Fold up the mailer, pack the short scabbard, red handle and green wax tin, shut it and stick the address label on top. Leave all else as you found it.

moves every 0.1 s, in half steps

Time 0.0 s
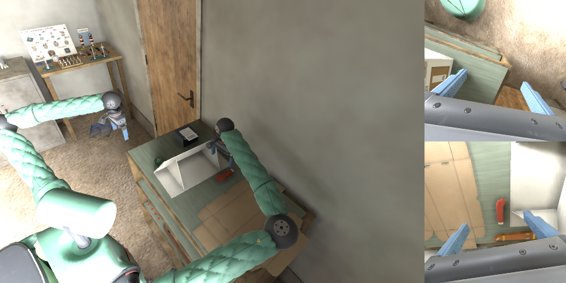C543 R524734465500600500428500569110e569699348 L384729504500600500428500569110e265690464

R499498496 L499496496
R499496496 L499494496
R500490498e497498511 L499490496e508490508
R501482498e497490511 L499482496e508482508
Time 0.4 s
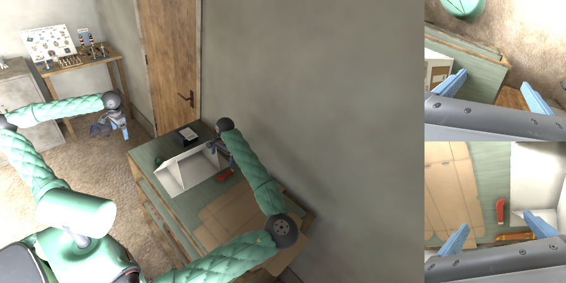C543 R524733465500600500428500569110e568698348 L384728504500600500428500569110e265689464

R499474496e498482511 L499474496e508474508
R499470496e498478511 L499470496e508468508
R499464496e498470511 L499464496e508462508
R501458496e497464511 L499456496e508456508
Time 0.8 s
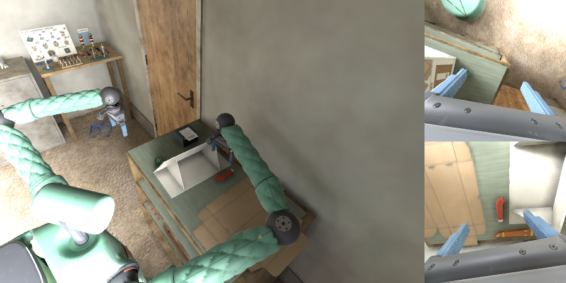C543 R524727465500600500428500569110e569692348 L384721504500600500428500569110e265683464

R501450498e497460511 L499448496e510452508
R500444498e495460512 L499444496e510448506
R499444496e495460512 L501446496e510450506
R499452496e497464511 L501452496e510454508
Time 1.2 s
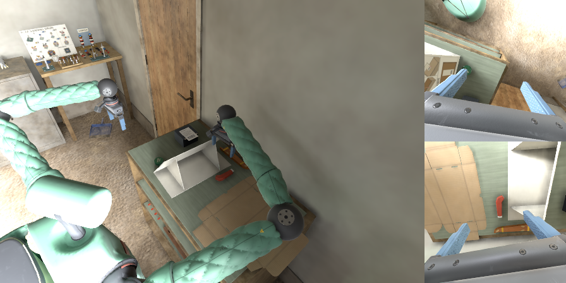C543 R524716465500600500428500569110e568682348 L384710503500600500428500569110e265673464

R501458496e498466511 L500456498e508456508
R501458498e498464511 L500456498e508454508
R501456498e497462511 L499456496e508454508
R499454496e497462511 L499456496e508454508
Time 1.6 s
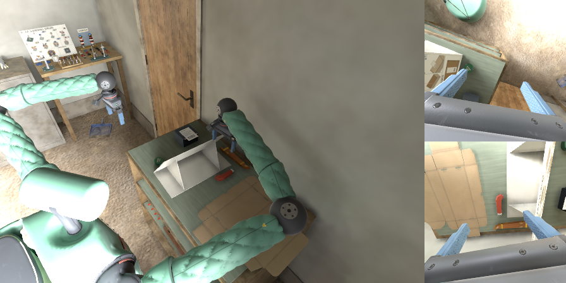C543 R524707465500600500428500569110e568673348 L384701504500600500428500569110e265664464

R499456496e498464511 L499456496e508456508
R499454496e497464511 L499454496e508454508
R499458496e497466511 L499458496e508456508
R499456496e497464511 L499456496e508454508
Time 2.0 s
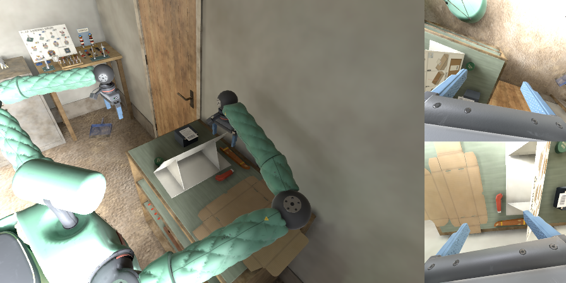C543 R524698465500600500428500569110e568664348 L384692504500600500428500569110e265655464

R501456496e497464511 L499454496e508454508
R501456496e497464511 L499454496e508454508
R499456496e497464513 L499456496e508454508
R499458496e497466513 L499458494e508456508
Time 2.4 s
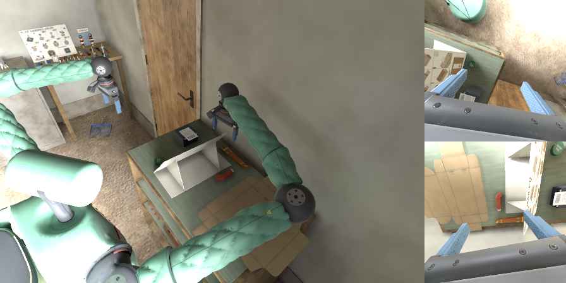C543 R524689465500600500428500569110e568655348 L384684504500600500428500569110e265646464

R500454498e497464513 L499454496e510454508
R501454496e497462513 L499454496e510454508
R501456496e497462511 L501456496e511454510
R501460496e497466513 L501458496e511456510
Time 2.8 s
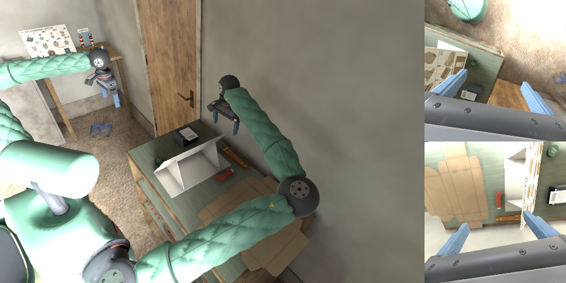C543 R524680465500600500428500569110e568646348 L384675504500600500428500569110e265637464

R499456496e497466513 L499456496e508456508
R499454496e497464513 L499454496e508454508
R499454496e497462513 L499454494e510454508
R499456496e497464513 L499456494e510454508
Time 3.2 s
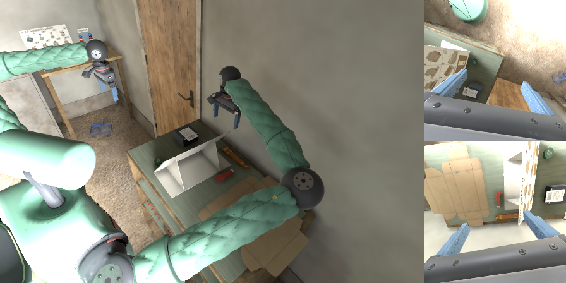C543 R524671465500600500428500569110e568637348 L384666504500600500428500569110e265628464

R501456496e497466513 L499456496e510454508
R501458496e497466513 L499458496e511456510
R501458496e497464513 L499458496e509456510
R499456496e497462513 L499456496e509454510
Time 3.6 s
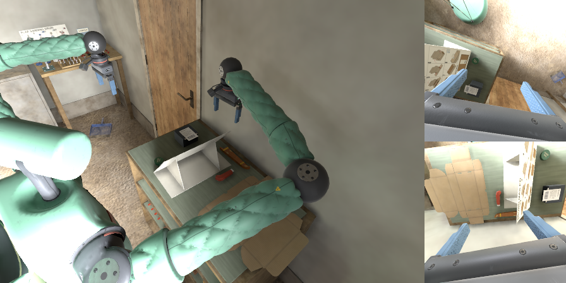C543 R524662465500600500428500569110e568629348 L384657504500600500428500569110e265620464

R499452496e497462513 L499450496e510450508
R499452496e495460514 L499450496e510450508
R499456496e497464513 L499456494e510454508
R501458496e497466513 L499458494e511456510
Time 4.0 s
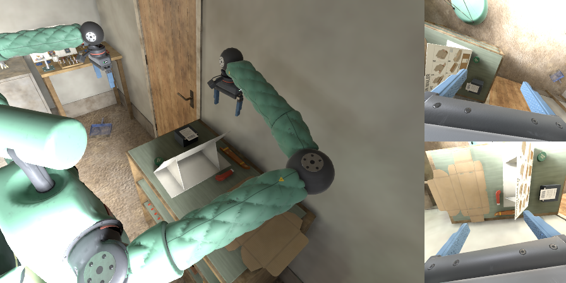C543 R524653465500600500428500569110e568620348 L384648504500600500428500569110e265611464

R501456496e497464513 L501454496e511452510
R501456496e497462513 L501456496e511452510
R499462496e497466513 L499462496e509458510
R499468496e499470513 L499466496e509462510
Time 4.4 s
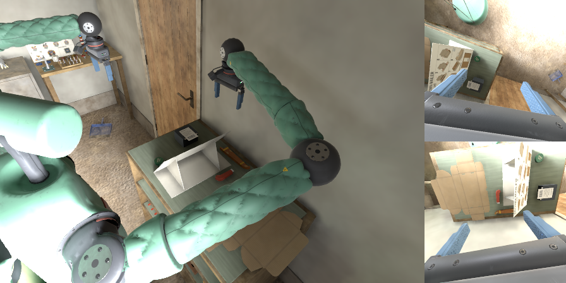C543 R524645465500600500428500569110e568611348 L384640504500600500428500569110e265602464

R499476496e497480513 L499474494e509470510
R499482496e497490513 L499482494e509480510
hold
hold
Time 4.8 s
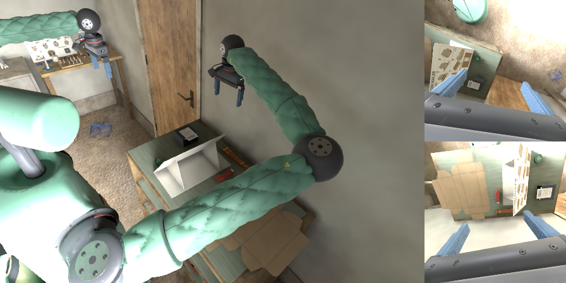C543 R524643465500600500428500569110e569607348 L384637504500600500428500569110e265598464

hold
L499494496
hold
hold
B499497501
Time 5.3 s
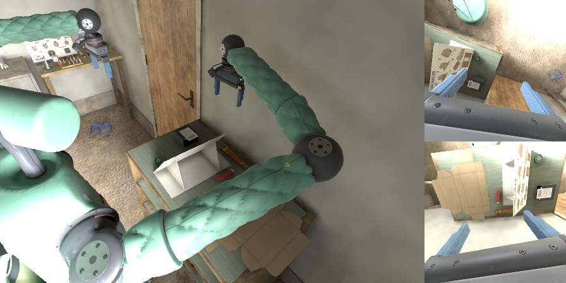C543 R524643465500600500428500569110e569607348 L384637504500600500428500569110e265598464

B495490503
B490481507
B487473510
B483464512
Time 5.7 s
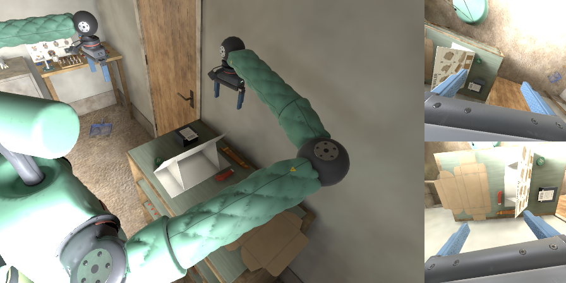C543 R524643459500600500426501568110e572607342 L383637495500600500426500568110e265598454

B479456515
B476450517
B473446519
B471441520
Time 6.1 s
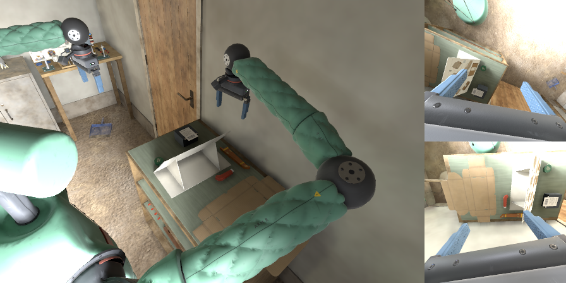C543 R526643442500600500423500564110e579607330 L384637470500600500423500564110e267598426

B471438521
B471438521
R501498498 B470438521
B471440520
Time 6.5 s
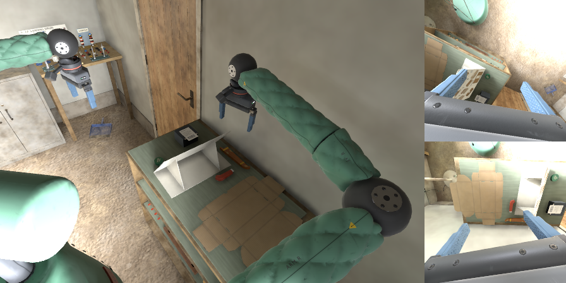C543 R530643423500600500419500559110e589607315 L386637442500600500419500559110e272598391

B472443520
B475449518
B477452516
B481460514
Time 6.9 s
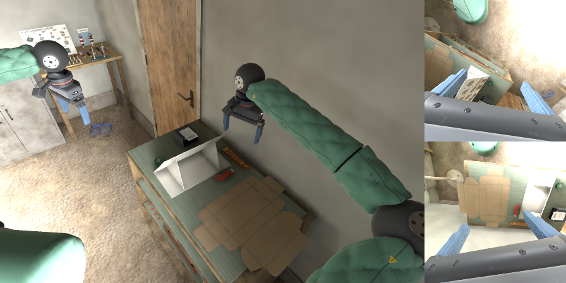C543 R533642409500600500416500555110e598607303 L388637421500600500416500555110e278599361

B485468511
B489476508
B493486505
B497494502
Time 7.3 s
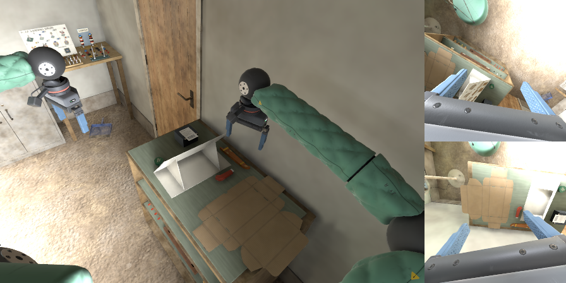C543 R535643401500600500415500553110e602607297 L391637410500600500415500553110e281599347

hold
hold
hold
hold
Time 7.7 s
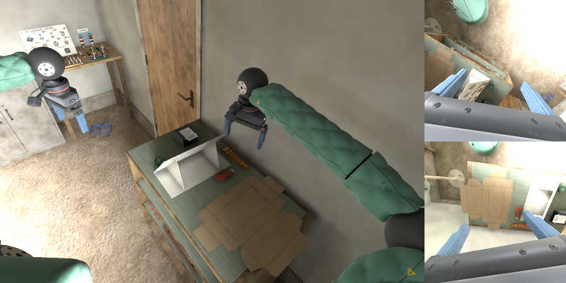C543 R534643403500600499415501553110e603607297 L390638411500600499415500553110e281599346

hold
hold
hold
hold
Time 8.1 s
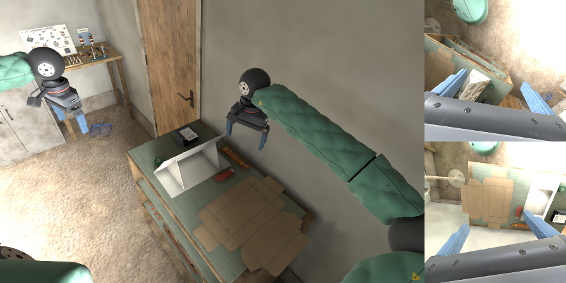C543 R535643401500600500415500553110e603607296 L390637409500600500415500553110e282598346

hold
R511502487496506515500 L495506497501500487500e491516496
R526506473493512529500 L494514493502500475496e474536479
R535510467491516537500 L502520489502502467500e469534466
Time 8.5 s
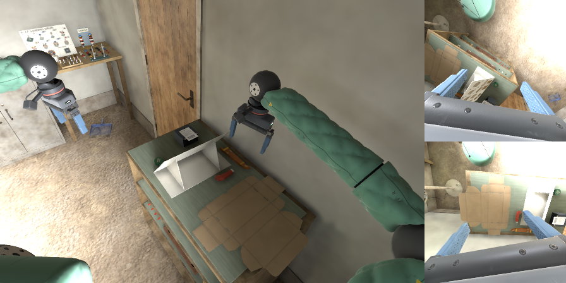C543 R538644399487599496419491557110e607611293 L389640410512599500416510553106e278602342

R531506468491516537500 L510522489503506462500e476516459
R530508470491516537500 L515528494502508458500e478506454
R522510474491516537500 L518532500503508454500e482510459
R519510477489518540500 L522534505503510452500e478538477
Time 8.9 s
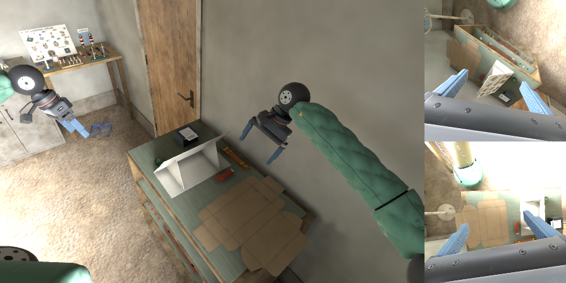C543 R543646394462592493429476567110e615622284 L393646409539592501424532557106e272604329

R514510480486518545497 L529534507504512450497e476564495
R514512480484522553500 L541542508507516443500e478584512
R514510482482526562500 L560548508508520440500e485586530
R519510485479530567500 L588560505511526442500
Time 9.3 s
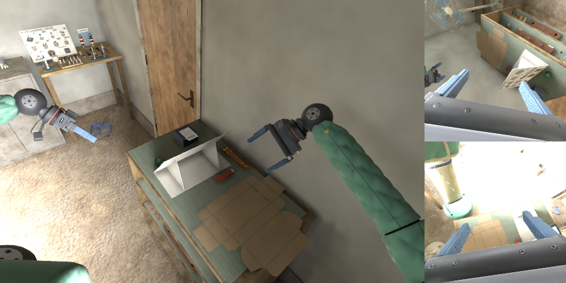C543 R546649390425566493459461582107e621637276 L403657412577564496455557568103e267619328

R518508491478530563500 L610568502512530450497
R516508498479530557500 L621574499515532461500
R511506503480528552500e508570473 L621572497516532471500
R508506506478528555500e506570472 L618568494514532480500
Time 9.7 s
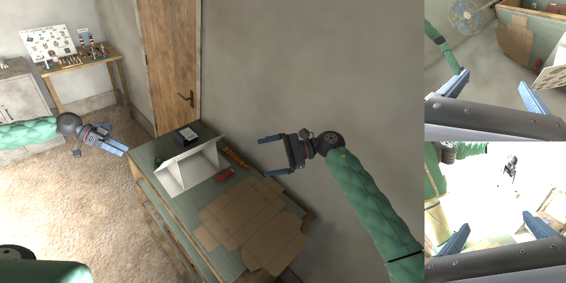C543 R549651391405529504494466594107e625654267 L429673413588543481489557581100e273638350

R509506510473532558497e505572468 L617564492511532485500
R512508516470534555500 L611556491510526491500
R513510521470536553500 L609556492511524495497
R514512525469536551500 L612560493514526499500
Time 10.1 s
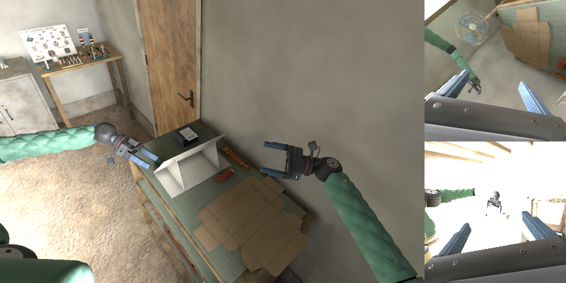C543 R552654396404494527527492596104e626668257 L453687413585540466510551585097e289656375

R516516531468536547500 L612566495517526502496e614588606
R521524542465542543500 L612570493523526509500e621576600
R523528550464546538497 L601570494528526514500e620560588
R530530556467552526500 L595572493533528519500e630550584
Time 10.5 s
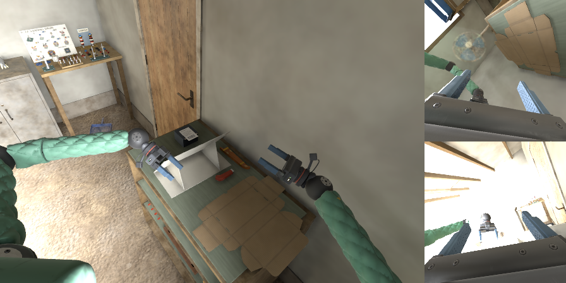C543 R557659407422479558552527581101e626678251 L477703412574552458525537589096e312672395

R538530563471558517500 L589576495541530523500e634538578
R552538572473564509500 L583584496548534529500e640524575
R565544573474568502500 L573586497551536533497
R572542561475566500500 L558582500551536533500
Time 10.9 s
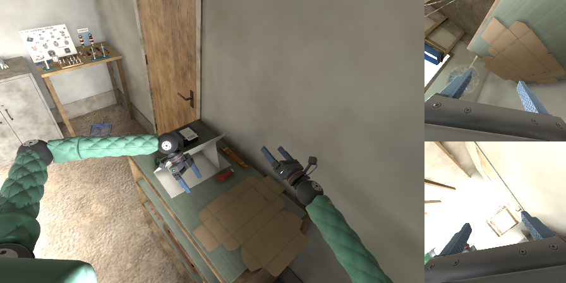C543 R569668422458490590579544542101e626681250 L494721412550579464544513589093e338677410

R575542547475566498497 L548586501552536535500
R571544536474566496500 L537594501552536535500e625502540
R560550528472566496500e490492552 L531602501550536535497e623502534
R540560521466556496500e489478564 L521600501545534534500
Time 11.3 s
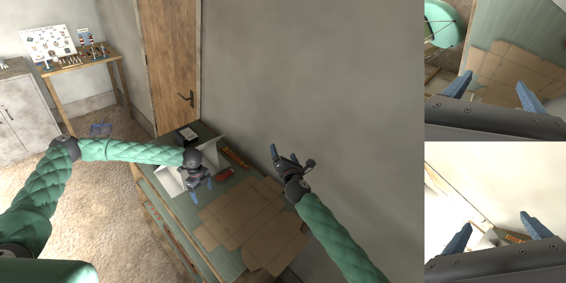C543 R583680430503509600588546493098e625679255 L502742413520597486565497576090e362677418

R521564520457544494497e489456575 L515588501541530531500
R499574523445532493500 L506566501530522523500
R482592521435520493500 L500540498518514514500
R468610514429508497500 L496514499
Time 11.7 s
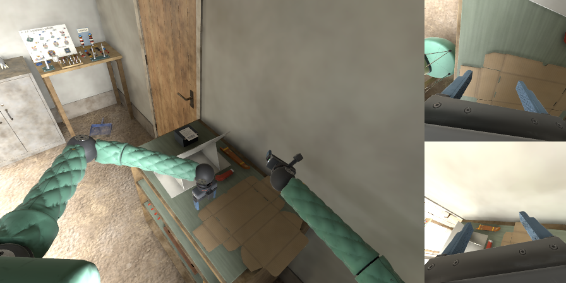C543 R584699435523547585586532459095e623666270 L504755414504600503577495564090e376678420

R463626507428500499500 L495502497502502501500
R460630504430494501500
R456628505435490503496
R444624507436488507500
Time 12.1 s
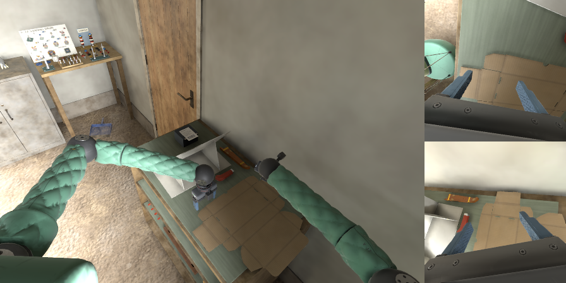C543 R576724436520579558587512453095e615660289 L504755414504600504577494564090e377678420

R433620510436486509500
R426612510443486512500
R429600505453486511500
R442570500467490510500
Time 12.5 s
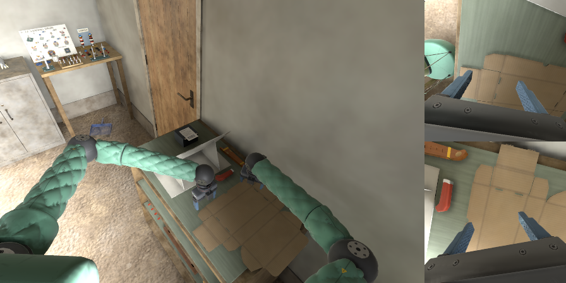C543 R560751439508598519592500461091e600667310 L504755414504600504577495564090e377678420

R467536498483494506500
R486514495493498504500
L503496495
hold
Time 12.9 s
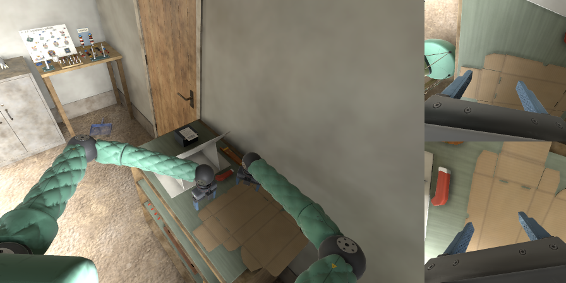C543 R557755439506599514593500462091e596670314 L504755414504600504577494564090e377678420

hold
hold
hold
R499494496 L499496496
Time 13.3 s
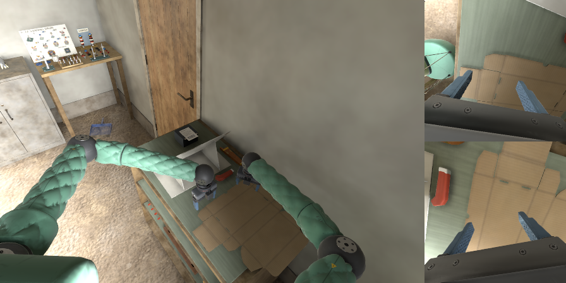C543 R557755439506599514593500462091e596670314 L504755414504600504577495564090e377678420

L501494494
hold
hold
hold
